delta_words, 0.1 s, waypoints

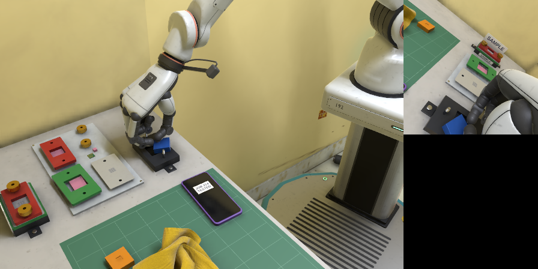R -126 621 783, 1 100 1, -81 1 -58, 0, tips 24 52 154, 26 76 157, 9 61 105, -14 57 94, -30 55 84. Camera 1449, 0 60 80, 100 0 0

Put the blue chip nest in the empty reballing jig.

R near 1 tipaway 0 open 1t500504500i500498500m500501500r500500500l500500500
